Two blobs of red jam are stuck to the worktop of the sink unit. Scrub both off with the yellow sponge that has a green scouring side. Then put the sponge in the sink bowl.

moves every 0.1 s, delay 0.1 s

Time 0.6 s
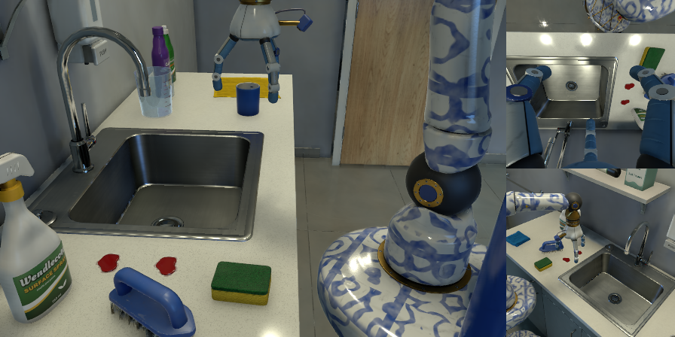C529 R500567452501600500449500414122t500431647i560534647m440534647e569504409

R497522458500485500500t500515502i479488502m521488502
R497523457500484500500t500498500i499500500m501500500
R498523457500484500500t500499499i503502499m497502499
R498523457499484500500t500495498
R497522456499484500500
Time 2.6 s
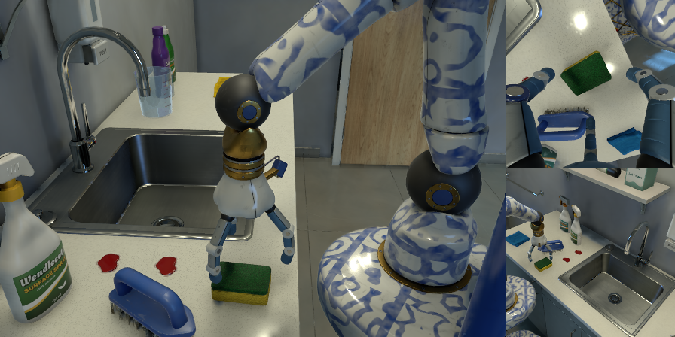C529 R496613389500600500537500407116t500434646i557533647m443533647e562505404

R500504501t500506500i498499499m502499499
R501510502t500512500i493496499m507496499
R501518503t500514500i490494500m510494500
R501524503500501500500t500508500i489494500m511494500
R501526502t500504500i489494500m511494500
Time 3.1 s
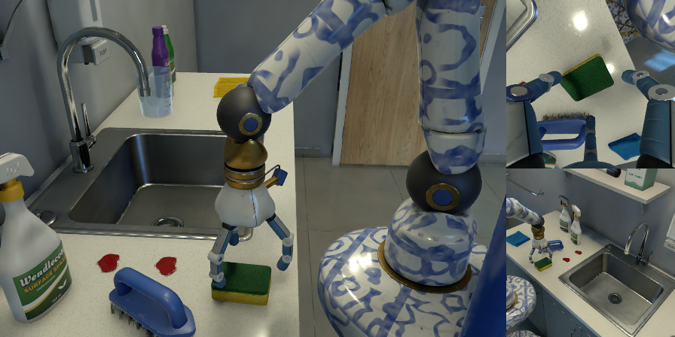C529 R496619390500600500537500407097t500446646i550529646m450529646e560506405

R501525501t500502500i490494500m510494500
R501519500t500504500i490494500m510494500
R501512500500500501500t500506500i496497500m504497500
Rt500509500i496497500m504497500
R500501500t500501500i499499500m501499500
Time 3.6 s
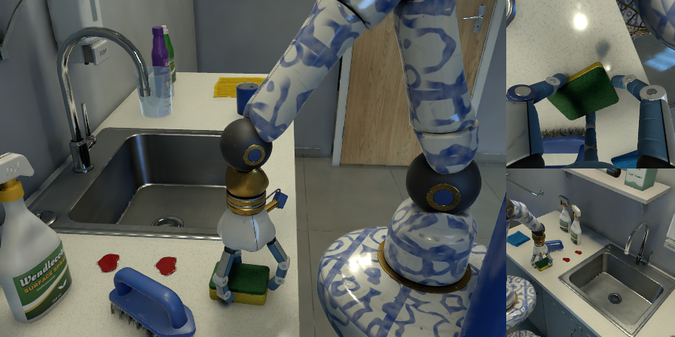C529 R497629390500600500536500407074t500452647i538522646m463521646e551508408

Rt500505500i491495499m509495499
Rt500510499i485492497m515492497
Rt500513497i482490495m518490495
Rt500514497i483491495m516491495
hold
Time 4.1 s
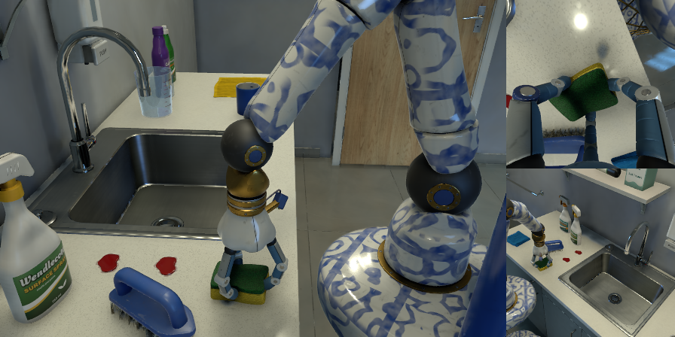C529 R497629390500600500536500407052t500461645i527516645m473516645e551508408

Rt500507500i492496499m508495499
Rt500504500i496497500m505497500
Rt500503500i498498500m503498500
Rt500503500i497498500m503498500
R500499501500501500500t500502500i497499500m503499500
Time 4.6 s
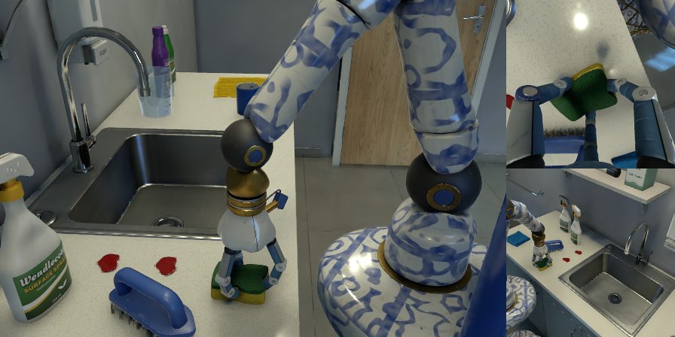C529 R497629390500600500536500407051t500462646i527516646m473516646e551508408

R500494501500504500500i498499500m502499500
R497488501500507500500
R489485504500512500500t500502499
R480486508500516500500i497498499m503498499
R473492511500517500500
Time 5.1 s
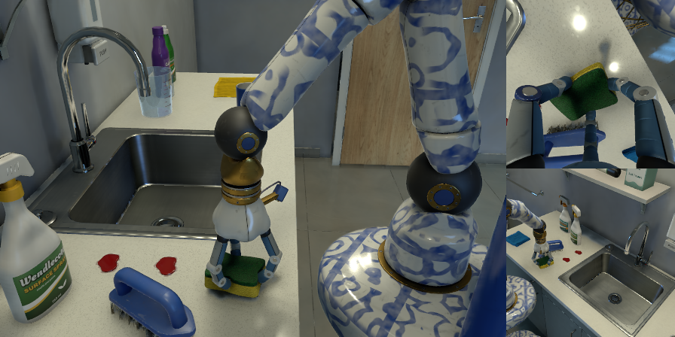C529 R492623392500600500519500402057t500459647i530517647m470517647e552507408

R470498513500518500500t500503500
R468502513500519500500i497498499m503498499
R468503513500519500500
R468502512500518501500
R469501512500518501500
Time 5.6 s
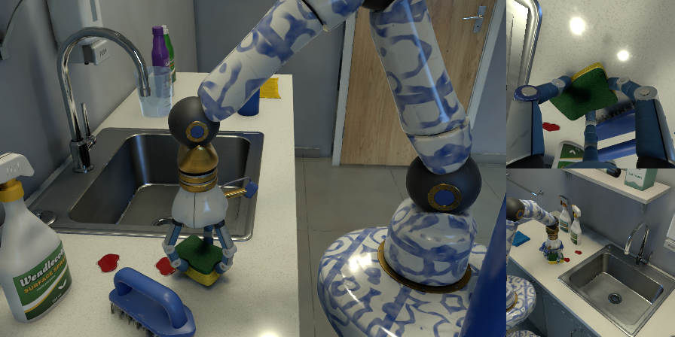C529 R477624398501600500488500401059t500459647i531518647m469518647e542512411

R468501513500518501500
R470502513500518501500
R476502510500514501500
R484501506500509501500
R492500503500505500500
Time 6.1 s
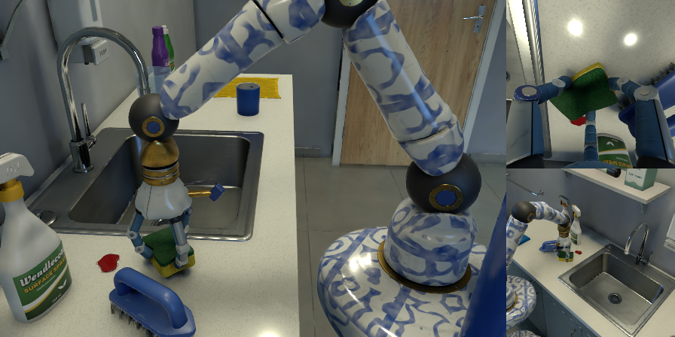C529 R461625404500600500458500409059t500459647i531518647m469518647e530518414

hold
R500499500500500501500
hold
hold
R495508509
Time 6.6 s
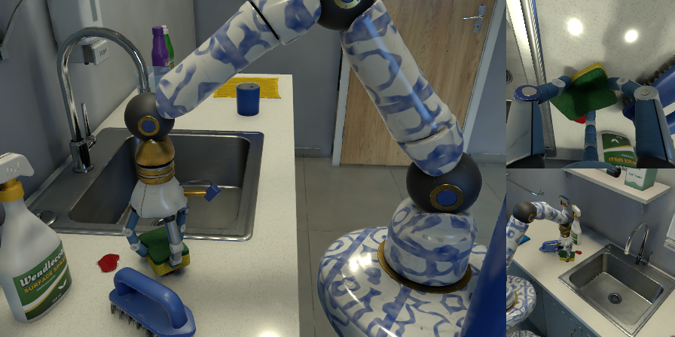C529 R460624404500600500456500410059t500459647i531518647m469518647e529519414

R490514515
R494511509
R502504498
R510501488
R513501482
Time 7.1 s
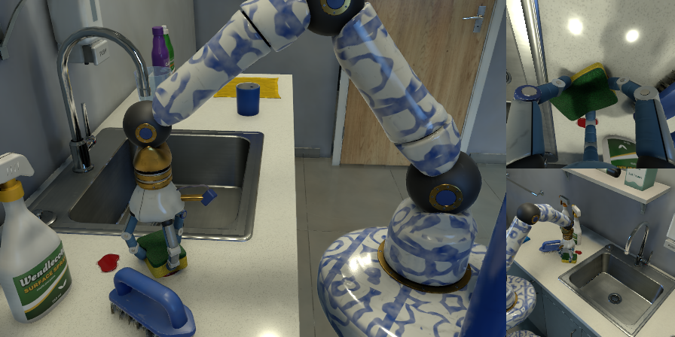C529 R459629406500600500456500410059t500459647i531518647m469518647e527520415

R510502484
R504502490
R496502502
R489502511
R485502515
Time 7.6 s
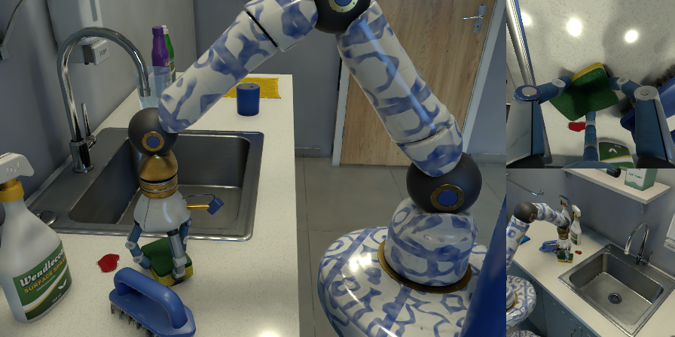C529 R460630403500600500456500410059t500459647i531518647m469518647e527521414

R483502514
R489502505
R496502495
R505502486
R510501480
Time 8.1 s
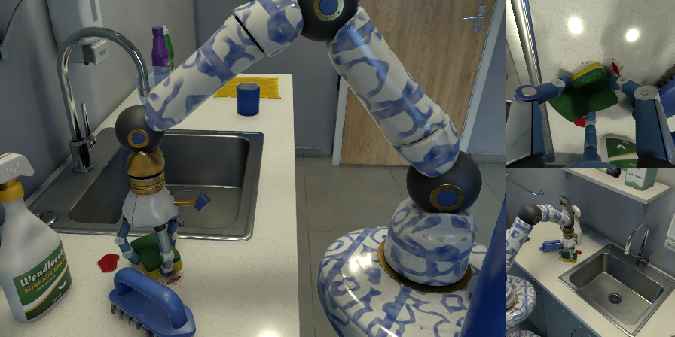C529 R456630405500600500456500410059t500459647i531517647m469517647e524523415

R509501482
R503501489
R495501501
R490501511
R491501520
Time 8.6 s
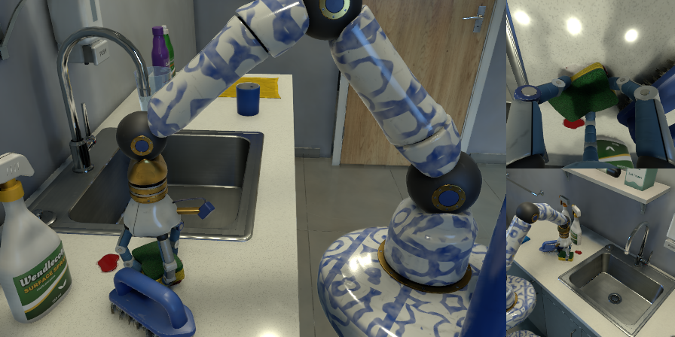C529 R457630400500600500456500410059t500459647i531517647m469518647e525522412

R498501524
R510501519
R519501510
R523501498
R522501488
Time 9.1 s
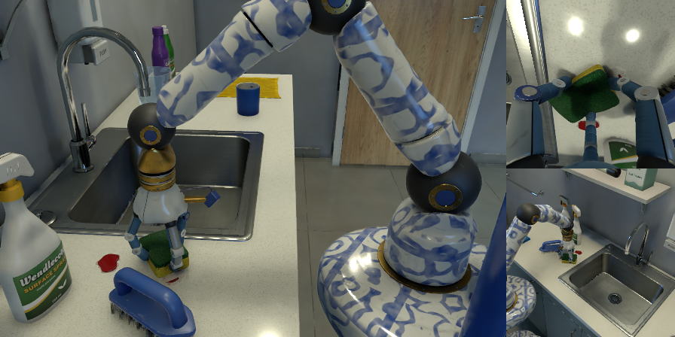C529 R460630408499600500456499410059t500459647i531518647m469518647e527521416

R515501486
R506501491500500499500
R497501503
R491501512
R489501518
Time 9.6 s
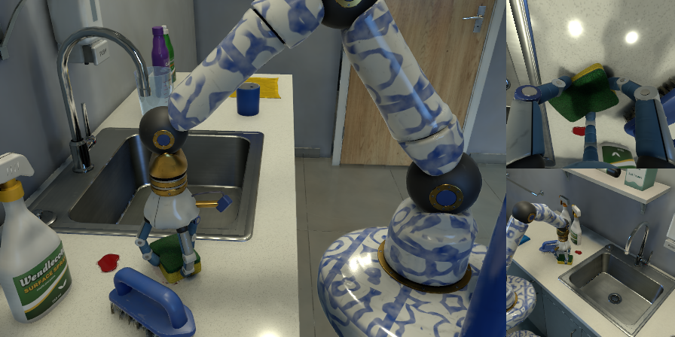C529 R464630405500600500456500410059t500459647i531518647m469518647e530518414

R491501519
R498501511
R502500502500501500500
R497490498500505500500
R486482498500510500500
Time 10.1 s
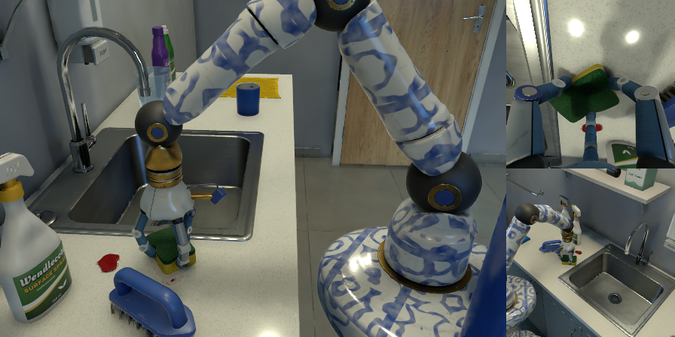C529 R462629410500600500454500411059t500459647i531518647m469518647e528520417

R469485497500514500500
R455495496500516500500
R449500495500517500500
R451501495500517501500
R461506496500515501500
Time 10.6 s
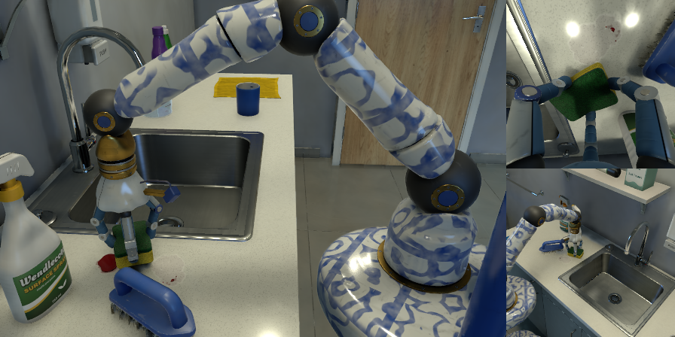C529 R439625408501600500429500429059t500459647i531518647m469518647e514532413

R473511499500511501500
R484509508500506501500
R493505515
R499502509
R502501497
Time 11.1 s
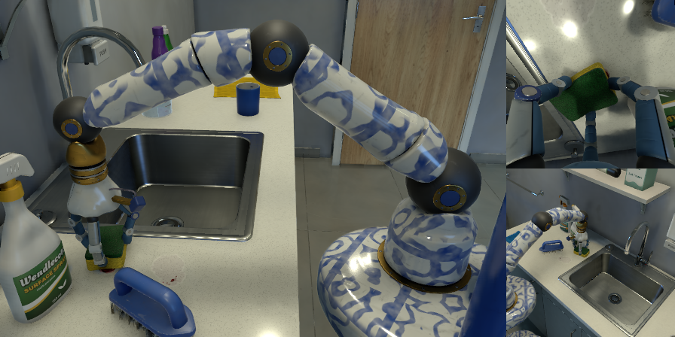C529 R431629411500600500422500438059t500459647i531518647m469518647e508539414

R504501485
R504501479
R502502481
R500502489
R497502504
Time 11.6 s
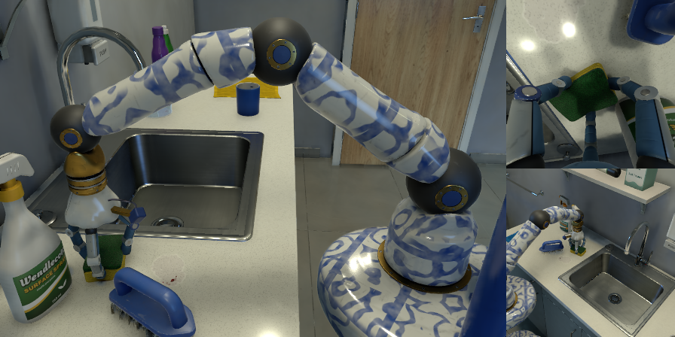C529 R432629403500600500422500437059t500459647i531518647m469518647e508538410

R495502516
R494502521
R494502519
R494502509
R494502497
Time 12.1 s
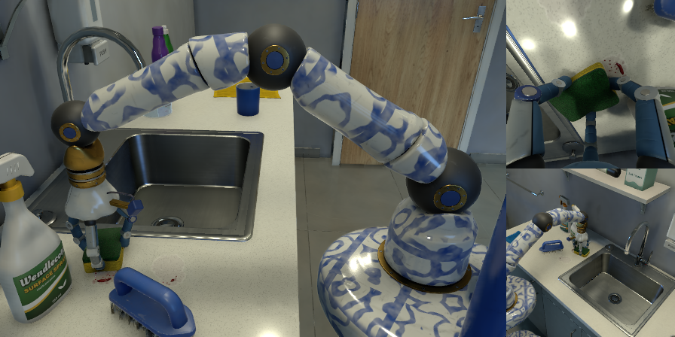C529 R429630411500600500422500437059t500459647i531517647m469518647e506541414

R497501484
R499501477
R501501482
R501501492
R497500503
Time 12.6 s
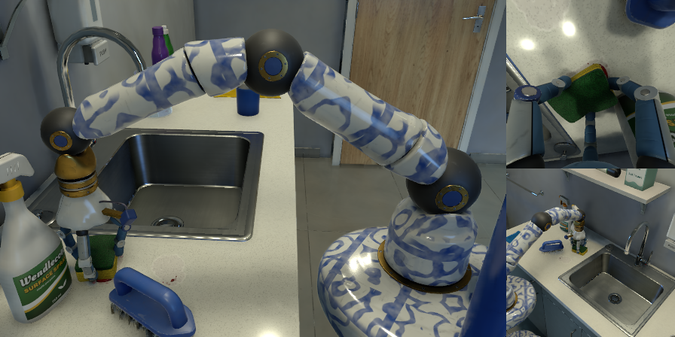C529 R428630404500600500422500437059t500459647i531517647m469517647e506542410

R493500511
R493501517
R498501520
R509501512
R518501500
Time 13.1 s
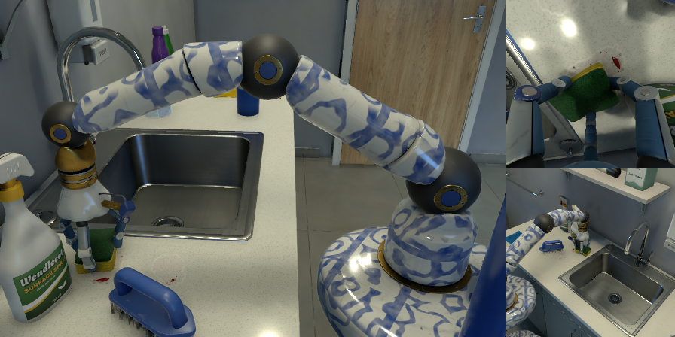C529 R427630410500600500422500437059t500459647i531518647m469518647e506543413

R523501488
R522501481
R514501483
R505501490
R499500503
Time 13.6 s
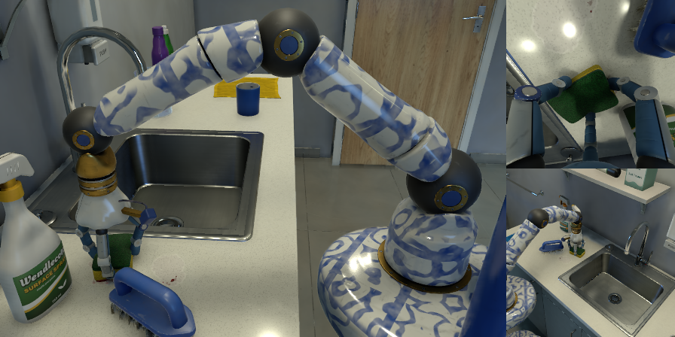C529 R436630404500600500422500437059t500459647i530518647m469518647e511535411

R497500513
R497501512
hold
hold
hold
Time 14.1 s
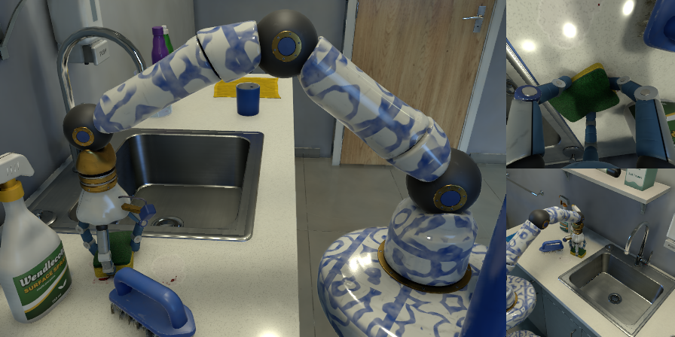C529 R435630407500600500422500437059t500459647i531518647m469518647e510536413

hold
hold
hold
hold
R497491494500504500500
